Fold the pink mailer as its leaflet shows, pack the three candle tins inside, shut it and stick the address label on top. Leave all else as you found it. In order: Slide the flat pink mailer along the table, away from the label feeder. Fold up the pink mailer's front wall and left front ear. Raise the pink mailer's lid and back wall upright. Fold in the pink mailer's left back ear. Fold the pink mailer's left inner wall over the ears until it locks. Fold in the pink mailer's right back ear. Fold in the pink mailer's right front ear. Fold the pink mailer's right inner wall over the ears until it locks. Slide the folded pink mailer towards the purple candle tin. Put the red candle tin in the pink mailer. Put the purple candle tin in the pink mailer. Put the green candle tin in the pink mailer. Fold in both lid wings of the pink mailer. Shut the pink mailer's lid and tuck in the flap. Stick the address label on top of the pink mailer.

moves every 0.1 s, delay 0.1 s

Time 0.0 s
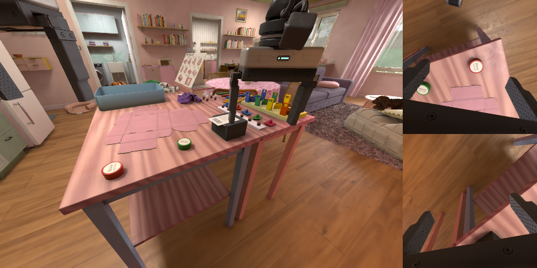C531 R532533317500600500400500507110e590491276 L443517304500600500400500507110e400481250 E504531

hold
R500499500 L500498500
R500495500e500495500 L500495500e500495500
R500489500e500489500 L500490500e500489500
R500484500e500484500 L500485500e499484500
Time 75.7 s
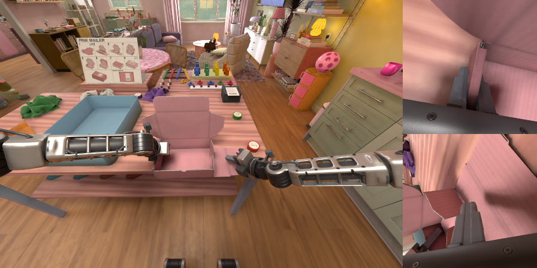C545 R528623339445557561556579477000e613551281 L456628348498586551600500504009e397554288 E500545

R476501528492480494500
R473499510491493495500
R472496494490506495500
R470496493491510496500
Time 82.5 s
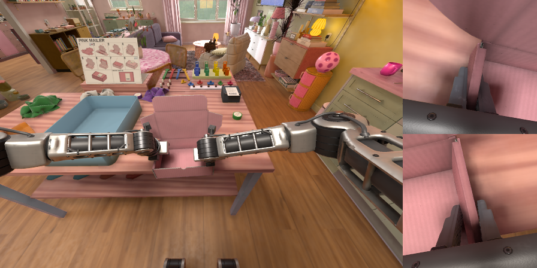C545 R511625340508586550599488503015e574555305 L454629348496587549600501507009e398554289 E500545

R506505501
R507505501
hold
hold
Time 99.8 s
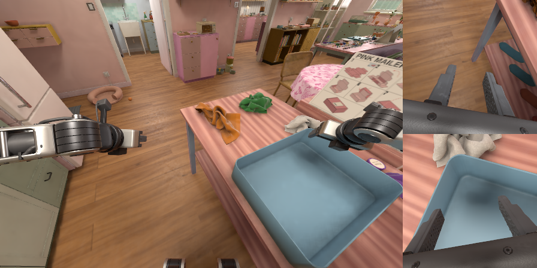C545 R618595336532579552584502445076e631535244 L445590334503574568600500495040e379538267 E500545

R561508497500511500500
R560511497499511500500
R559514496499512500500
R558518495500512500500
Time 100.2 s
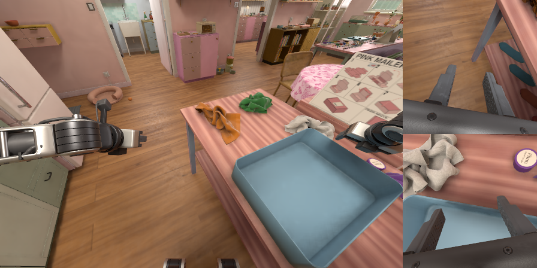C545 R645599335540580545573502431076e631535242 L445590334503574568600500495040e379538267 E500545

R556523493499511500500
R554526492499511499500e498503518
R552529491499511499500e496504524
R548528491499510499500
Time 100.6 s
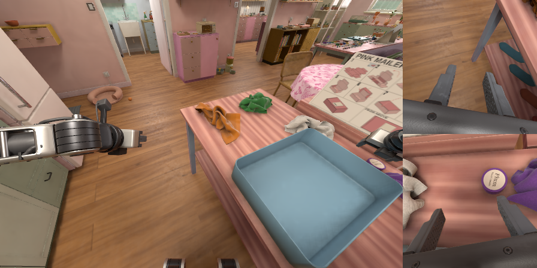C545 R671609332547580536559501420076e630537247 L445590334503574568600500495040e379538267 E500545

R529517495499506499500
R508506499
hold
hold
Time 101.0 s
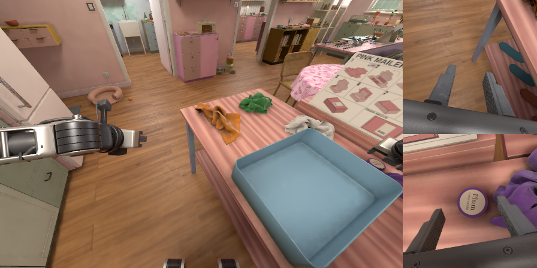C545 R684617330551580531551500414076e629539255 L445590334503574568600500495040e379538267 E500545

hold
hold
R499501500
hold
hold
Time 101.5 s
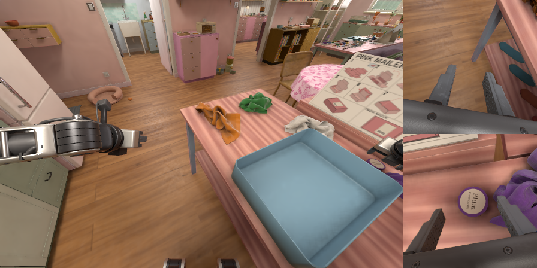C545 R684617330551580531552500414076e629539255 L445590334503574568600500495040e379538267 E500545

hold
R504513501500500500491
R508527502
R510531505
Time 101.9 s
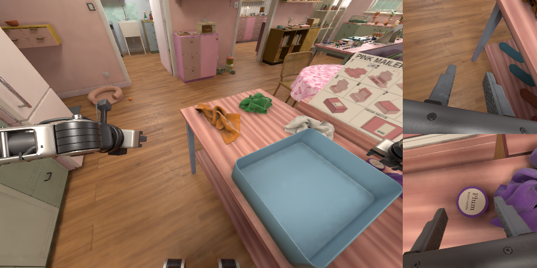C545 R685621330551580531552500414067e628540256 L446590334503574568600500495040e379538267 E500545

R511527506
R507516504
R502505501500500500477
hold
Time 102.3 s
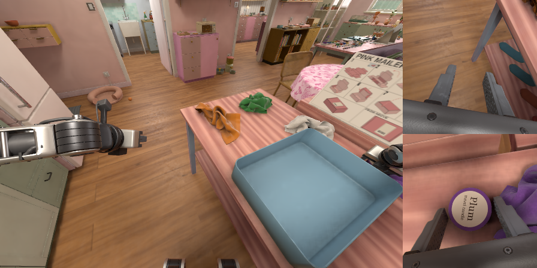C545 R688630332551580531552500414055e623549265 L445590334503574568600500495040e379538267 E500545

hold
hold
R499496500
R493476499500499500500
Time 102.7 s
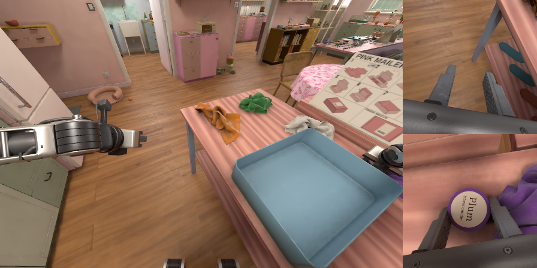C545 R688630332551580531552500414054e623549265 L445590334503574568600500495040e379538267 E500545

R484455500500497500500
R470450503500493500500
R457457508500490500500
R450463511500488500500
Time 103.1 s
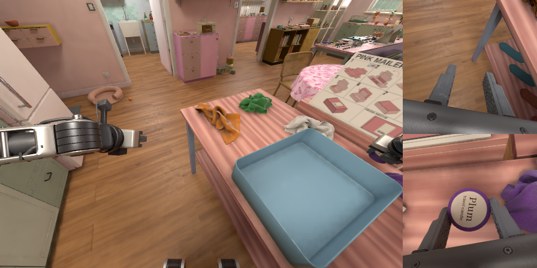C545 R678613333549580535558500418054e629539254 L445590334503574568600500495040e379538267 E500545

R447467510500487500500
R444471508500487500500
R442476506500488501500
R440482504499488500500
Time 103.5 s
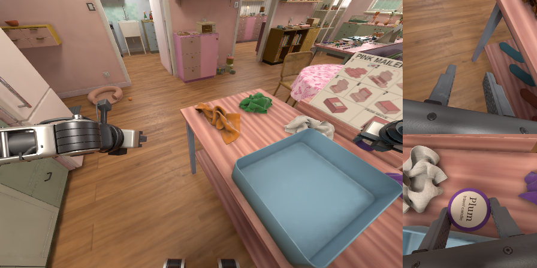C545 R655599337542580543572500431054e631535244 L445590334503574568600500495040e379538267 E500545

R438487502499488500500
R436492500500488500500
R436497498499488500500
R437500497499488500500
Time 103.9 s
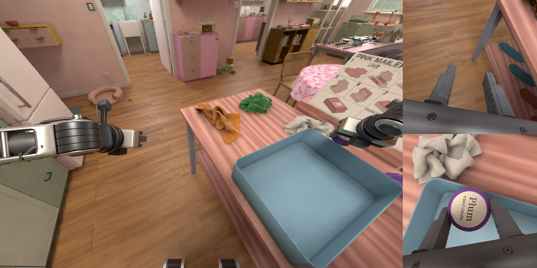C545 R627594337534580550583499445054e631535242 L445590334503574568600500495040e379538267 E500545

R437502497499488500500
R437504497499488501500e496498522 Le500500501
R437504497499489501500e495497528
R437502497499489500500e492499532
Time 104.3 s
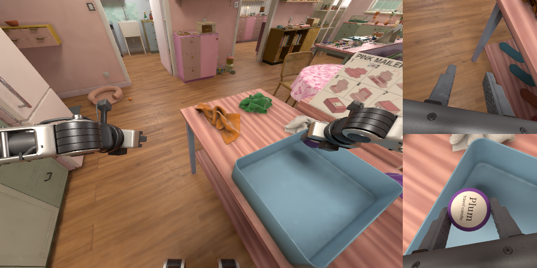C545 R599595336525581554592499460054e630535249 L445590334503574568600501495040e379539267 E500545

R437502495499488500500e489501535
R437501493500488501500e486500536
R437501492500488501500e483499539
R438501489500488501500
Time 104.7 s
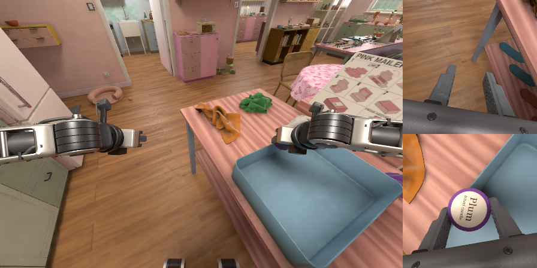C545 R571595333514581557597499477054e625535264 L445590334503574568600501495040e379538267 E500545

R438500487501487501500
R439500484501487501500
R444500483501489501500
R466500490501493501500
